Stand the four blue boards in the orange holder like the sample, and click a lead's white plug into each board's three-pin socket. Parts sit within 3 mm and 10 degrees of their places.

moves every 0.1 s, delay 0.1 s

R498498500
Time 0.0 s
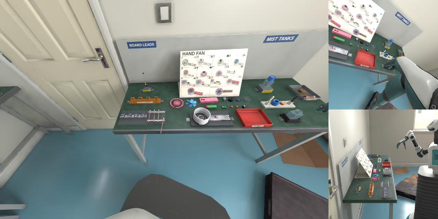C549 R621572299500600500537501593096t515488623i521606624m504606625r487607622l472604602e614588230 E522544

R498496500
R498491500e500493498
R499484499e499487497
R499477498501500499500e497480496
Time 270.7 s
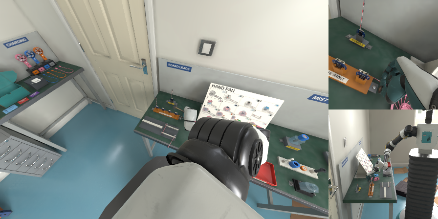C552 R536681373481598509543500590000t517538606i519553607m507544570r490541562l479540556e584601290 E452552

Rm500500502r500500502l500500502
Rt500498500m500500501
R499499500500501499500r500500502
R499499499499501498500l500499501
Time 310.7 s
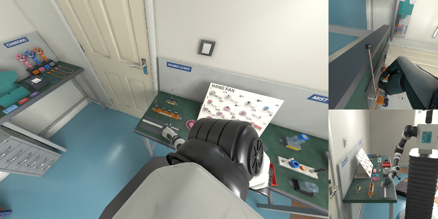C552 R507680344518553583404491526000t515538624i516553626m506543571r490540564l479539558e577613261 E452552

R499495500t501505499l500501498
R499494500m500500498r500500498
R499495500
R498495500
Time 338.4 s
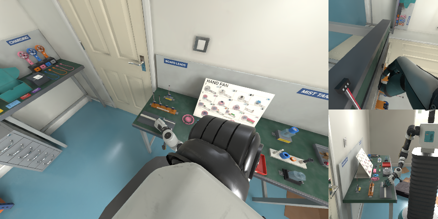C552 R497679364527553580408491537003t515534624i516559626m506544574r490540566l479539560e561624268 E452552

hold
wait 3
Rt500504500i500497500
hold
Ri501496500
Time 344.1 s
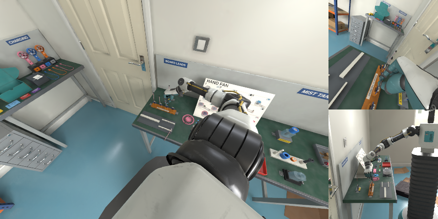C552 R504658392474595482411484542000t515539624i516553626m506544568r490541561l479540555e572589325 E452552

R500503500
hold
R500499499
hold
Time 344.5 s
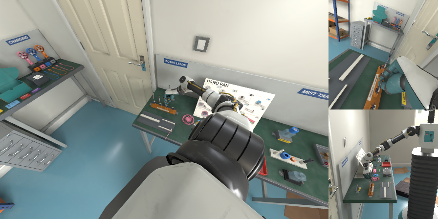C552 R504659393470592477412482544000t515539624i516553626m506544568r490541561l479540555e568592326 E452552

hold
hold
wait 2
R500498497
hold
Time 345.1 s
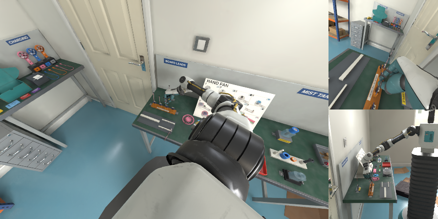C552 R504659393470593477412483544000t515539624i516553626m506544568r490541561l479540555e568592326 E452552

hold
hold
R500499499502501501500t502504499
R500500497505503502500
R500501496507504502500
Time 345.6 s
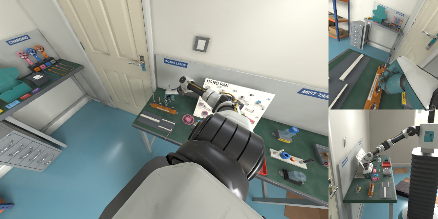C552 R504659393470593478412482544000t515539624i516553626m506544568r490541561l479540555e569592325 E452552

R500501495507504502500
R500501497505502501500
R500501498503501501500
hold
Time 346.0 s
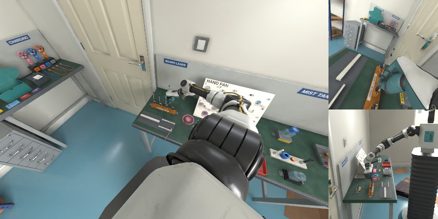C552 R504660392466593487415476547000t516539624i516554626m506544568r490541561l479540555e574589323 E452552

R500500499
R499499499t500504499
hold
hold
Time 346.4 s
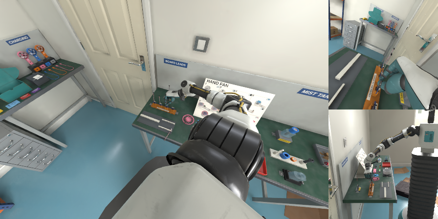C552 R505661392466593488415475547000t516539624i516554626m506544568r490541561l479540555e574589323 E452552

R499499498
R500499497
R500499496
R500498497
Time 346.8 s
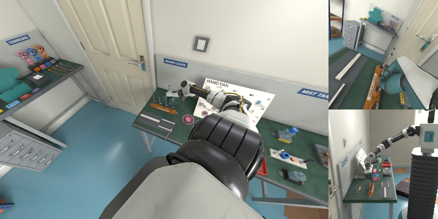C552 R505661392466593488415475547000t516539624i516554626m506544568r490541561l479540555e574589323 E452552

R500498499497500499500
R499498501495500499500
R499498502493499499500
R499499503491499499500
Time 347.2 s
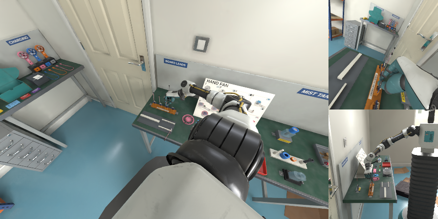C552 R505661392466593485415477547000t516539624i516554626m506544568r490541561l479540555e573589323 E452552

R499499504490499498500
R498499503491499498500
R499498503491499499500
R499498503491499499500
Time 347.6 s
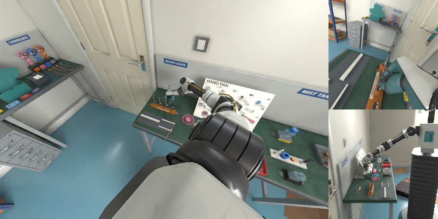C552 R505661393469591472414485549000t516539624i516554626m506544568r490541561l479540555e565594326 E452552

R499498503492499499500
R498499502492499498500
R499499503492500498500t499504498
R499499503492500499500
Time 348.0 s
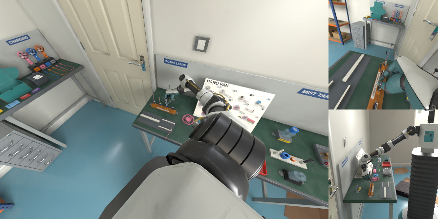C552 R505661394470587462413492549000t516539624i516554626m506544568r490541561l479540555e558596329 E452552

R499499502494500499500
R499499500496500499500
R499498499498500499500
R500498498
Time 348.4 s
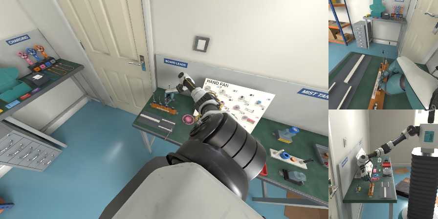C552 R505662395471584453413498549000t514539624i516554626m506544568r490541561l479540555e549596333 E452552

hold
hold
hold
Rt501503499i501495498
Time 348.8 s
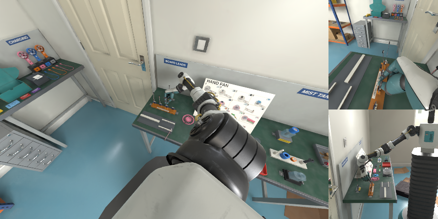C552 R504662395471584453413498549000t514539624i516554626m506544568r490541561l479540555e549596333 E452552

hold
R500497497
hold
hold
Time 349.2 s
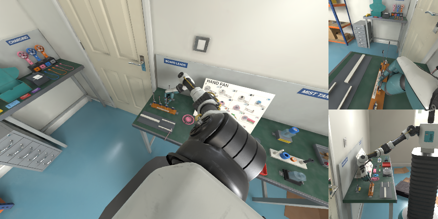C552 R505662395472584453413498549000t514538624i517553625m506544568r490541561l479540555e549596333 E452552

hold
Rt501503499i500498499
Rt500501500i500499500
Rt500499500i500501500
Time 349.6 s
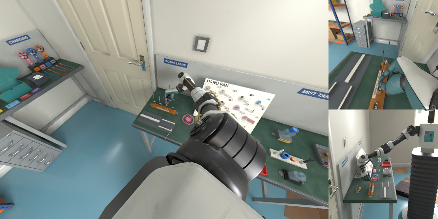C552 R505661395472584453413498549000t515538624i516553625m506544568r490541561l479540555e549596333 E452552

Rt500497500i500503500
Rt500495500i500505500
Rt500493500i499508500m500500502r500500502l500500502
Rt500496500m500499503l500499502
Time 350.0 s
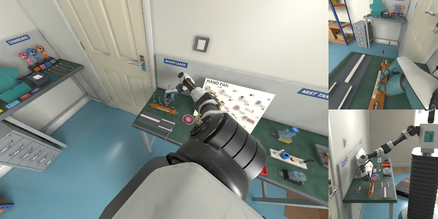C552 R505661395472584453413498549000t515535624i516556625m506544568r490541561l479540555e549596333 E452552

Rm500499504r500500502l500499503
Rm500500502r500500502l500500502
Rm500500502r500500502l500500502
R500498498m500501502r500500502
R500498498500504500500
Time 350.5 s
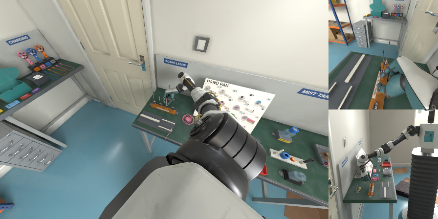C552 R505661395472584453413498549006t515531624i516562625m507543573r490541565l478539559e549596333 E452552

R501498498500508499500
R502499497500513499500
R502499497501518499500
R502500496501520499500
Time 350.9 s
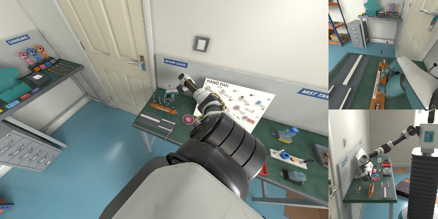C552 R505662395468584456418499558007t515531624i516562625m507544574r490541565l478539559e556596329 E452552

R501499496500520499500
R500500497500520499500
R500500498500520499500
R501501497500520500500
